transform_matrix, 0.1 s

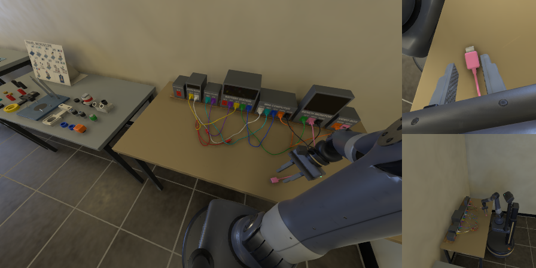R 306 -80 58, -29 41 -86, 83 55 -1, 34. Base. Camera 12 176 593, 58 19 -79, 31 -95 0
matrix: -0.475 0.832 -0.286 0.306 0.722 0.554 0.415 -0.080 0.504 -0.010 -0.864 0.058; gripper: 0.034
base: 0.000 0.000 0.000

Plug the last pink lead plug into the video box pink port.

matrix: -0.455 0.847 -0.275 0.305 0.734 0.532 0.422 -0.078 0.504 -0.010 -0.864 0.049
